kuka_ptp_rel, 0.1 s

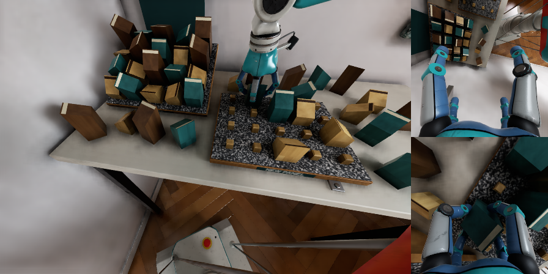R joints 57 58 -74 106 -116 83 105, 429 -309 55, 6 -19 -98, -72 67 -17, 40, tips 0 -26 122, 26 0 122, 0 27 122, -26 0 122. L joints 129 26 -84 54 -53 106 -95, 448 15 515, 0 0 -100, -89 -45 0, 126, tips 0 73 123, 73 0 123, 0 -73 123, -73 0 123. Torso joints 494. Base. Head -23 50. Camera 147 -30 283, 59 -25 -77, -39 -92 0

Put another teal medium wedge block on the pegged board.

R: PTP_REL {A1 0.16, A2 0.17, A3 0.13, A4 0.31, A5 0.19, A6 0.23, A7 0.09}
R: GRIP(41.8)
R: SET_thumb({thumb_x 0.0, thumb_y -1.4, thumb_z 0.1})
R: SET_index({index_x 1.3, index_y 0.0, index_z 0.1})
R: SET_middle({middle_x 0.0, middle_y 1.2, middle_z 0.1})
R: SET_ring({ring_x -1.2, ring_y 0.0, ring_z 0.2})
L: PTP_REL {A1 0.02, A2 0.09, A3 0.02, A4 0.17, A5 0.02, A6 -0.04, A7 0.09}
